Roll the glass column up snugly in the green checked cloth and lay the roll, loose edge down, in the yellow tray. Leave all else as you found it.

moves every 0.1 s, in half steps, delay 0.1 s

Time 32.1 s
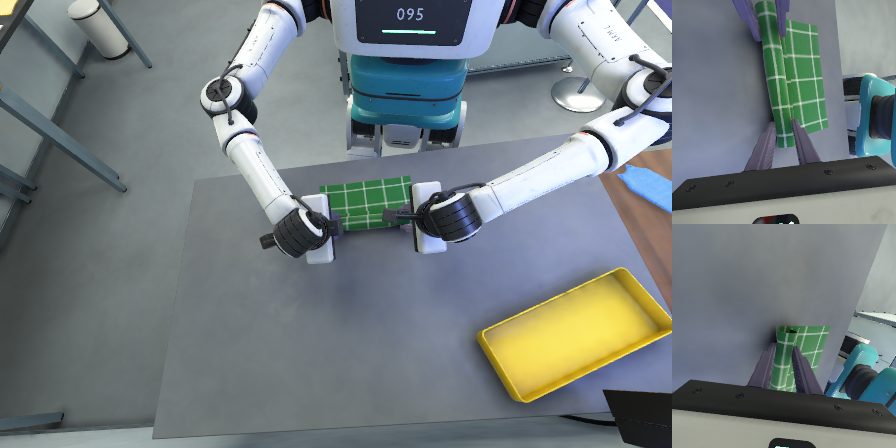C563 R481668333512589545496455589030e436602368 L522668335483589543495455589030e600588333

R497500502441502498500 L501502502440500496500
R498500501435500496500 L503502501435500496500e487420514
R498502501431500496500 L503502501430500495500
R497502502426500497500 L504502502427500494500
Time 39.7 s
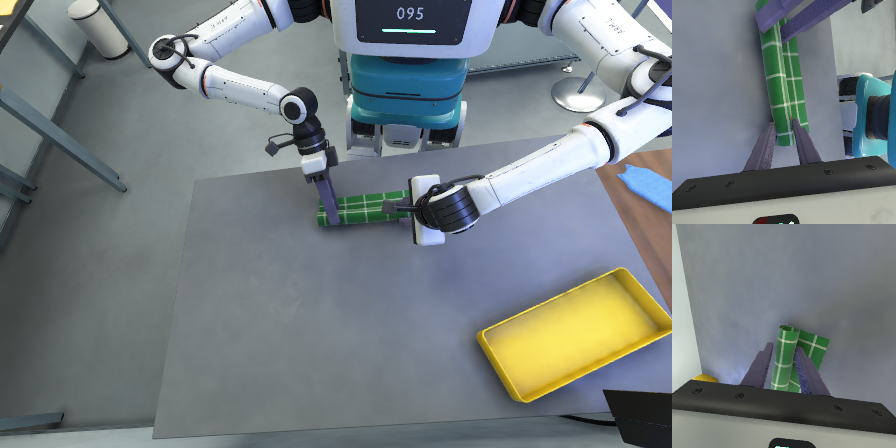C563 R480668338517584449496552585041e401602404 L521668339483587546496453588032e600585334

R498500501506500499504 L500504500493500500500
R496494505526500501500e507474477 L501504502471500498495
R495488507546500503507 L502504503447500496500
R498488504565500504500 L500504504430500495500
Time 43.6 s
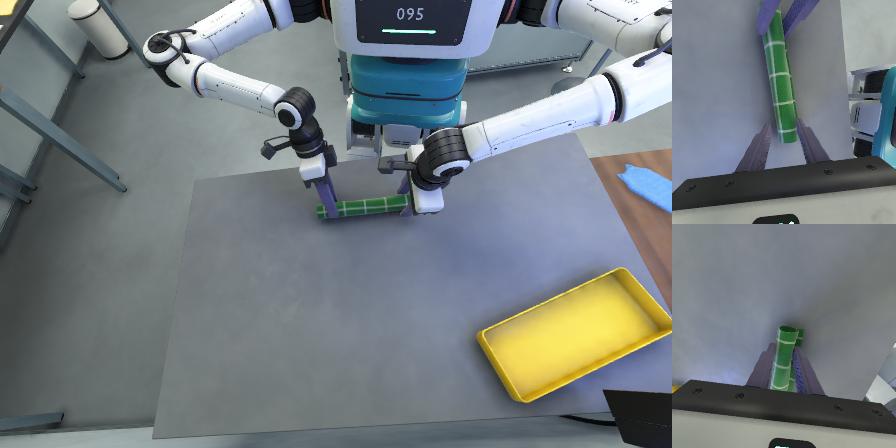C563 R480667343516592465495537593032e402598401 L522667344484595528495471595046e601575336

R502502503485500497500 L499506505517500502500
hold
hold
hold
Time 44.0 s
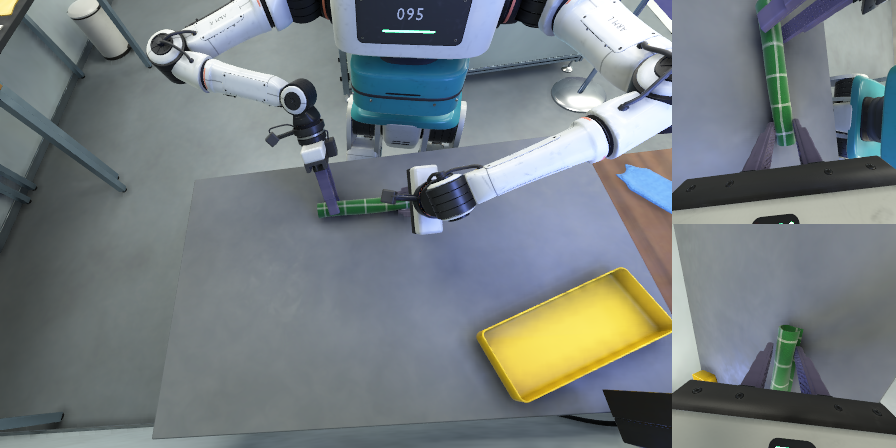C563 R480668344518584448496553585039e399602408 L521668346483587547496452587033e601584334

L500504500497502499493
R494494501513500502500 L499504503481502499500
R484482505527500503505 L500502504457500497504
R475472505541500504500 L500502504437500495500
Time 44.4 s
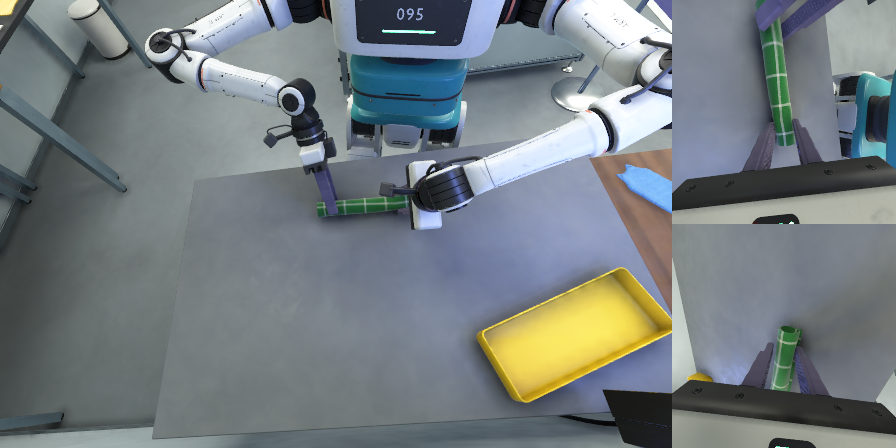C563 R479667344517587455496547588040e400601407 L521668346483591539496460592033e601582334

R466464506550500503500 L501502506425500495500
R454462501542500501500 L502502508425500495500
R437468495525500499500 L503504510428500496500e402432527
R422474490516500500500 L501504506432500495500e389478516
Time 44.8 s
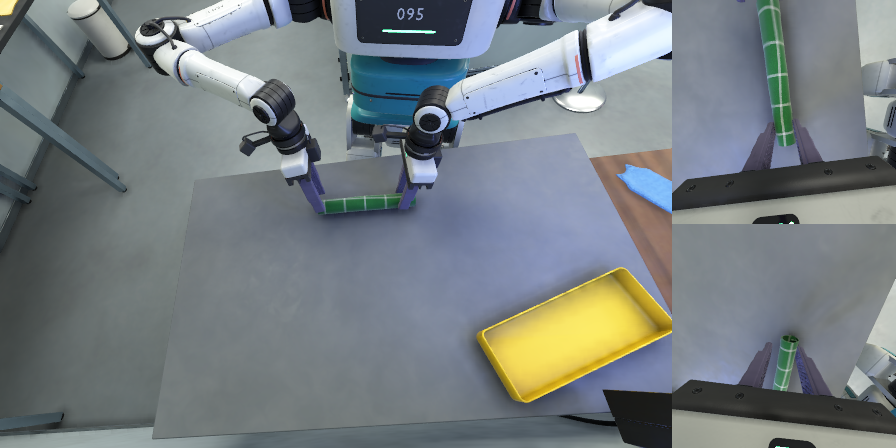C563 R470659345516597483495518598044e401593402 L521668348487598486495513599033e592560340

R417476486514500501500 L500504504438500497500
R415476485514500501500 L498504504453500499510
R413476486514500501500 L497502502475500501507
R423476487511500503500e499486505 L498500497498500501500
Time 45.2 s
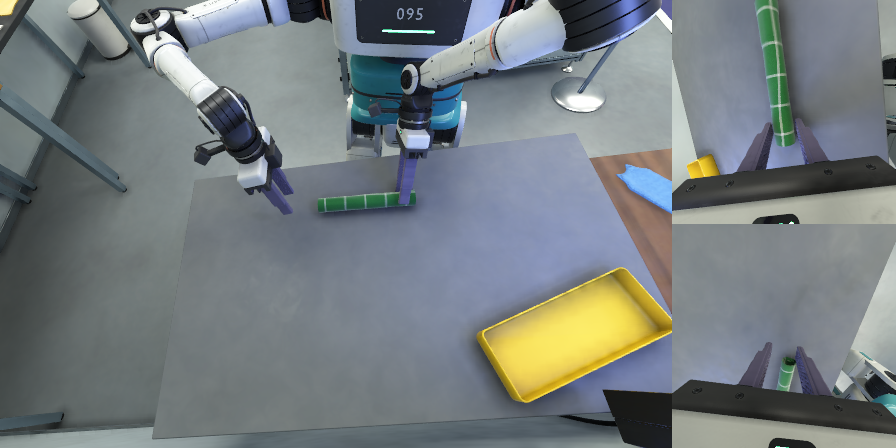C563 R452653342516598494495507600044e399591408 L521668349488585449496551586042e568558344

R443482489509500504500e502486496 L495500496521500500500
R464490493506500503500e502492496 L495496496537498499500
R485496497 L495490499548498500510
L489484502554500501509
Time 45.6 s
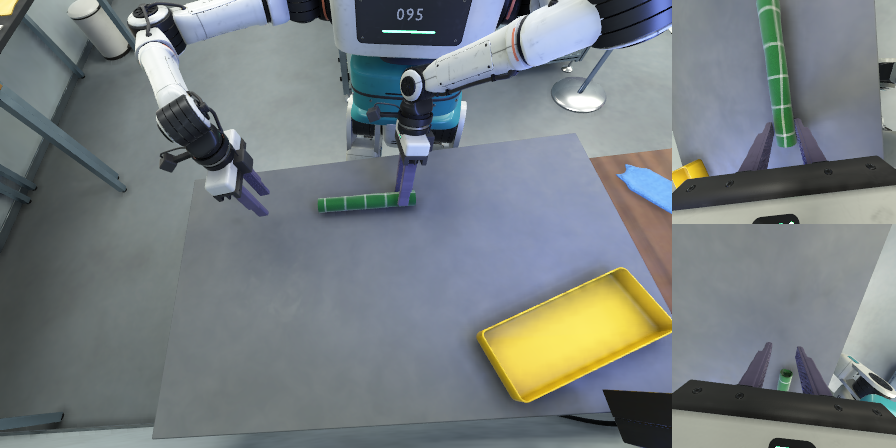C563 R441650340515599500495501600044e399588408 L521668349489593466495534594040e575556343

L482484501554500501500
L468490500544500495500
L442494497521500488500
R498502501 L426502499505500485495
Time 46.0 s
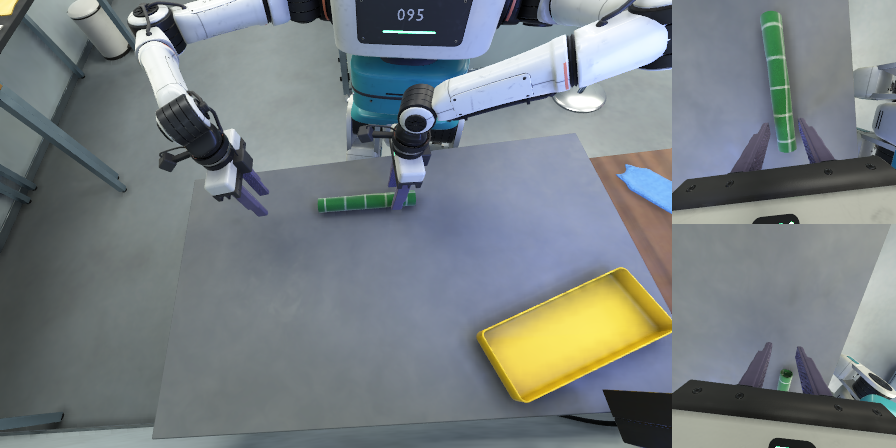C563 R441650340515599500495501600044e399588408 L515664348491600500495500600049e588562339

L428510500501500486500
L448520498499500491500
L471528498
L487528498e478512501
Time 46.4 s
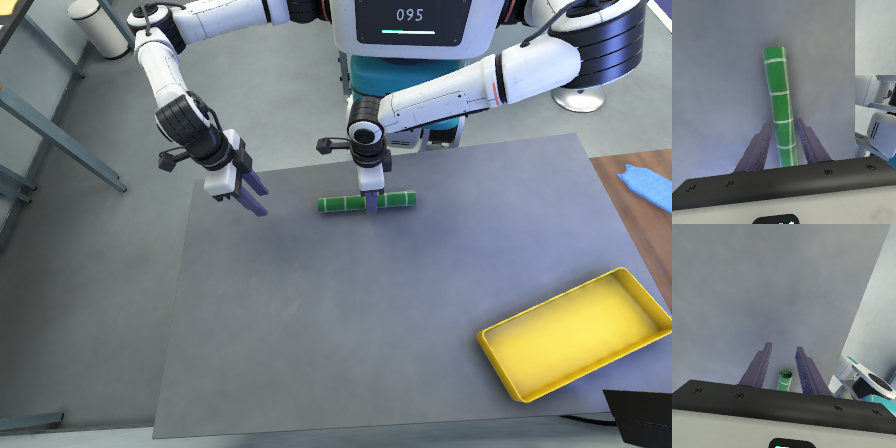C563 R441650340515599500495501600044e399588408 L501667348500600501495499600048e570567339

Le489502502
hold
L502500499500500500500
hold
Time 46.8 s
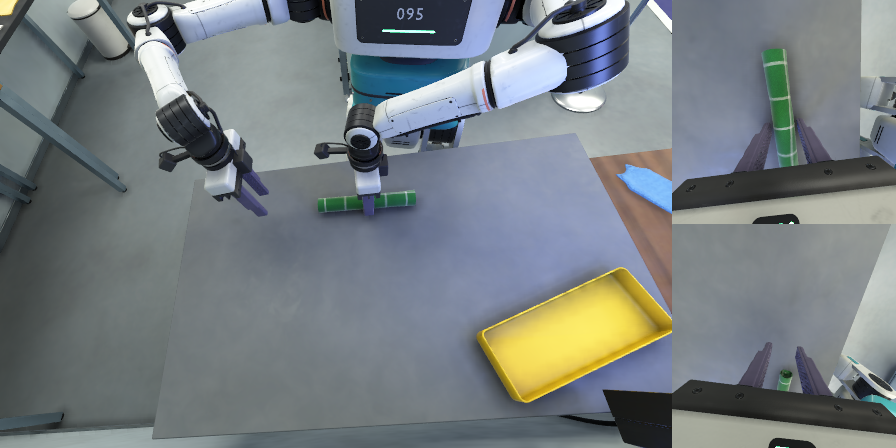C563 R441650340515599500495501600044e399588408 L500670348500600501495499600048e567569339

hold
L500500500500500500478
hold
hold
hold
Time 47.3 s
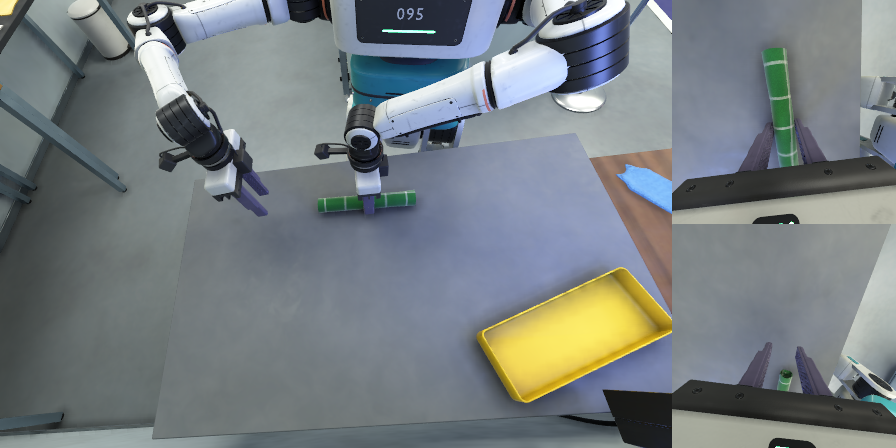C563 R441650340515599500495501600044e399588408 L501670348500600501495499600031e567569339

hold
hold
L502486499500500500495
L502458496
L515436486
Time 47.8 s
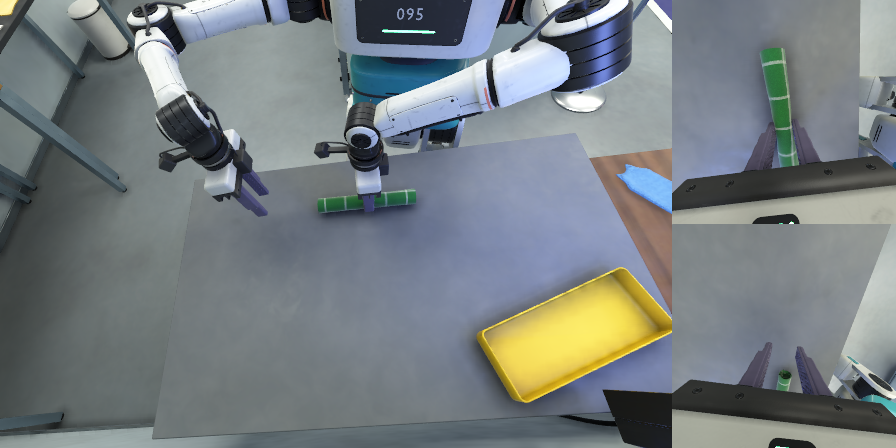C563 R441650340515599500495501600044e399588408 L501668348500600501495499600030e567568339

L538428473
L556432458
L566442447499498498500
L572460441497496499500
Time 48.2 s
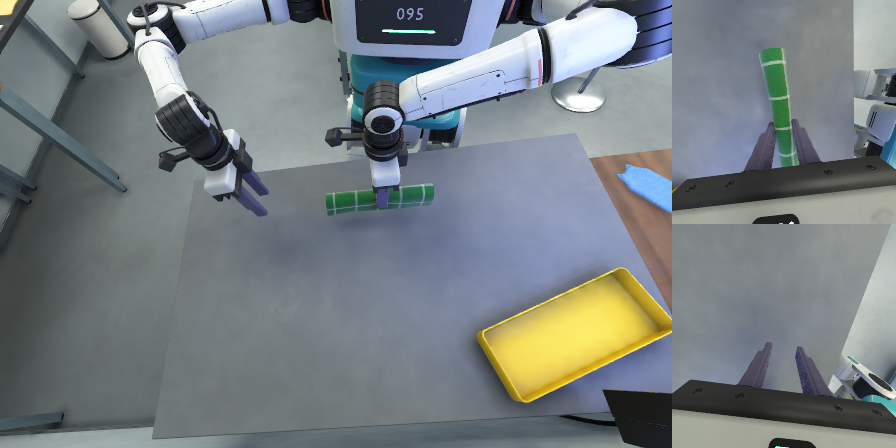C563 R441650340515599500495501600044e399588408 L510653340500600500495500600030e579561340

L577480437495494499500
L580494435494492497500e567492507
L582500434494490497500e563496509
L582500434494490497500e563502509
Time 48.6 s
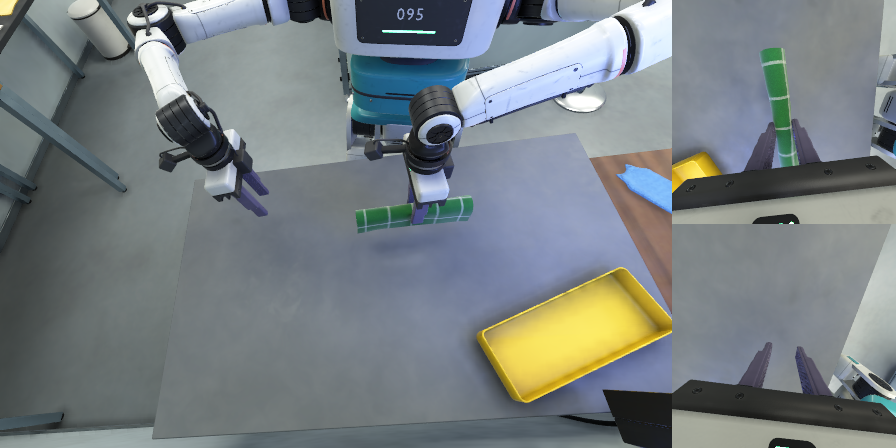C563 R441650340515599500495501600044e399588408 L527649326501600497489503599030e595559340

L580502435494490497500e561506509
L580502435492490498500e557506511
L580502435492490498500e554508513
L582500434492490498500e550510515
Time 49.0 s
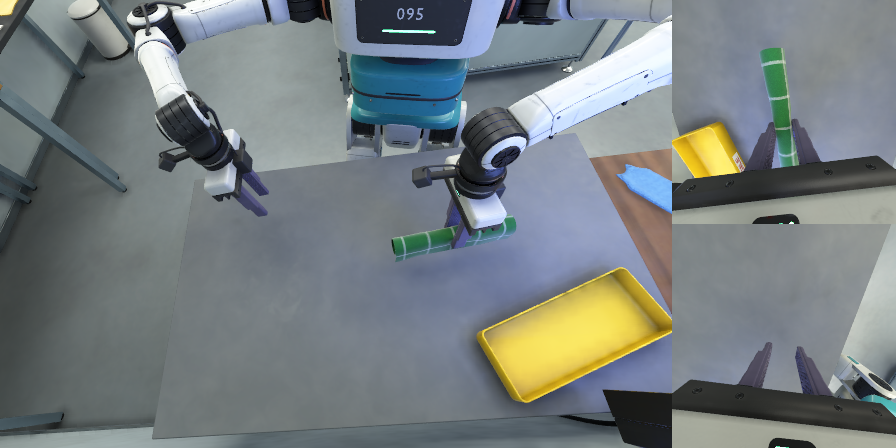C563 R441650340515599500495501600044e399588408 L545650312502600492482509598030e609560343

L582500434492490498500e548510514
L580500435494492497500e542512512
L580500435494492497500e540522509
L580502435493490500500e542532508
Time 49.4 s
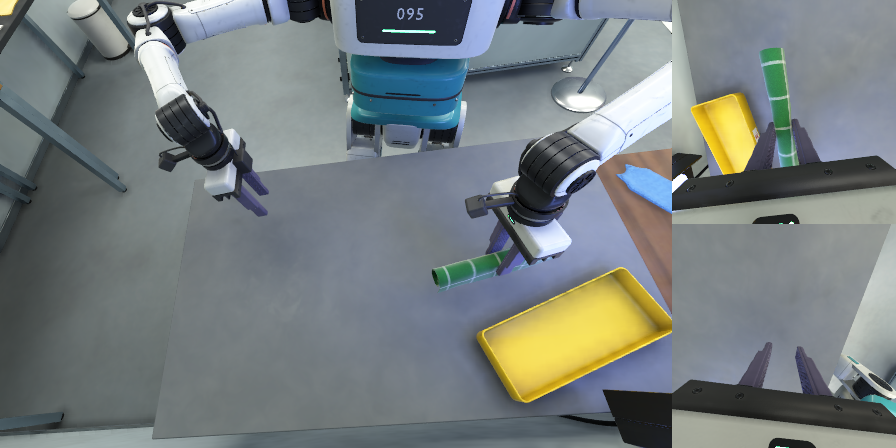C563 R441650340515599500495501600044e399588408 L563650297504599487476514596030e620563346

L582500434493490500500
R500500500 L582500434492490498500
L578500436492490498500
L571502442494492497500
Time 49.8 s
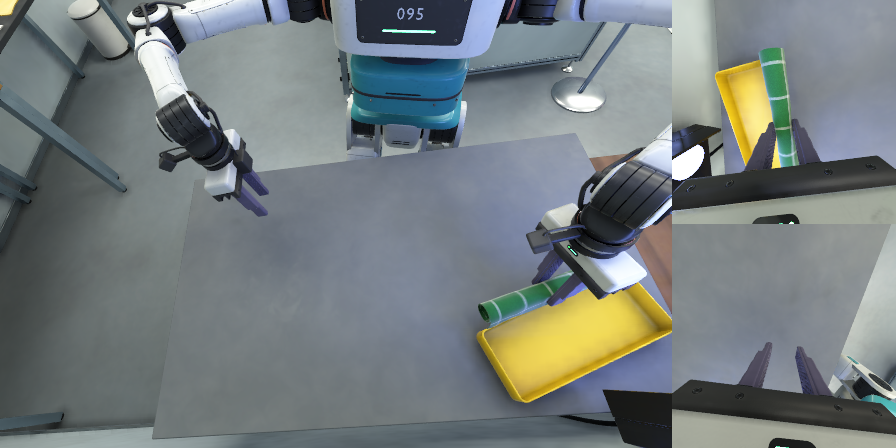C563 R441650340515599500495501600044e399588408 L581650283506598482468519593030e628568348

L557500455495494499500
L535498473495496499500
L514498487497498499500
hold
